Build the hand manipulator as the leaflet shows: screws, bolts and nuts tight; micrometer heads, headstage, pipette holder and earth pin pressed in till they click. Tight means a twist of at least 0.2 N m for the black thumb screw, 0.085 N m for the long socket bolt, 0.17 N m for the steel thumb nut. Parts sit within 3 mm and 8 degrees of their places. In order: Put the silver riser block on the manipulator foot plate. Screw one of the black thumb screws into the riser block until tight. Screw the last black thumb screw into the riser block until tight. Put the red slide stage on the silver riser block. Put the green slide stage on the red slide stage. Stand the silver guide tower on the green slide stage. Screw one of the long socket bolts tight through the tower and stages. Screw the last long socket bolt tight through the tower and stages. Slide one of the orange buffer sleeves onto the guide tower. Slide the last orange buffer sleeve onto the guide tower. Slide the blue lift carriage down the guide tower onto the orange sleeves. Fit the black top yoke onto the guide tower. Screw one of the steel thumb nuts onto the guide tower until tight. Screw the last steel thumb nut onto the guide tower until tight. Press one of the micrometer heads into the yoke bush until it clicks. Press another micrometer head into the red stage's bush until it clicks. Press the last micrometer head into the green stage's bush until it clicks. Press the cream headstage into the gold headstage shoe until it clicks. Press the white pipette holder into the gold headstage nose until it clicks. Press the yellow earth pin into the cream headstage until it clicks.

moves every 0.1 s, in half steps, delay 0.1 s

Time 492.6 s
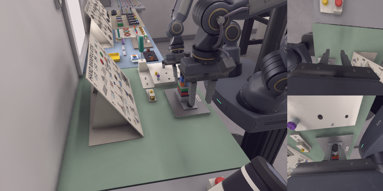C534 R537620458507586450599500513018e562509527 L535585372500600500401500487036e609503380

R504498491
R502498490
R502498492
R501500494
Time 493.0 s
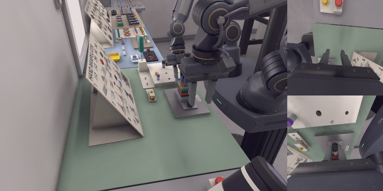C534 R537620456506586450599500513018e561509526 L535585372500600500401500487036e609503380

hold
R502500496
R502500496500500500500
hold
R502500492
R502500486
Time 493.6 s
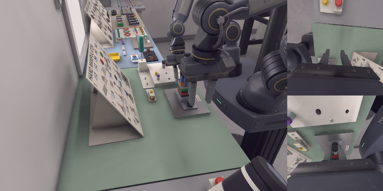C534 R537620456507586450599500513018e561509526 L535585372500600500401500487036e609503380

R504500482
R505500480
R503500484
hold
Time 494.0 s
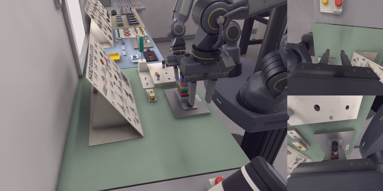C534 R537620454506587451599500513018e561509525 L535585372500600500401500487036e609503380

hold
R502500496
R501500503
R500500504
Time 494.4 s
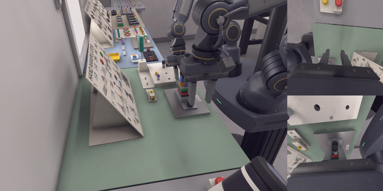C534 R537620454507587450599500513018e561509525 L535585372500600500401500487036e609503380

hold
hold
R501500503500500500510
R501500503500500500509
hold
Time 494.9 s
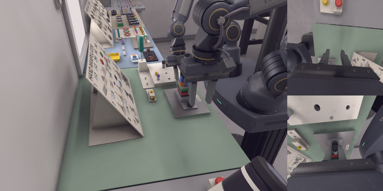C534 R537620454507586450599500514018e560509526 L535585372500600500401500487036e609503380

hold
hold
R502498501
hold
hold
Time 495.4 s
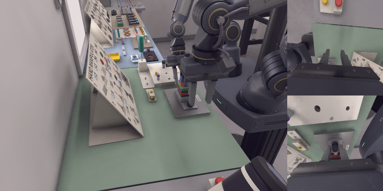C534 R537621455507586450599500513027e560509526 L535585372500600500401500487036e609503380

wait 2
R500476513
R498456528501502498500
R495454538499518488500
R495470539497536474500
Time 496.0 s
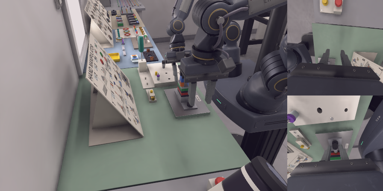C534 R537614459507586450600497508027e568507529 L535585372500600500401500487036e609503380

R493484543495556455500
R491492547496570443500
R493496548496574438500
R492496549498574435500e495502502
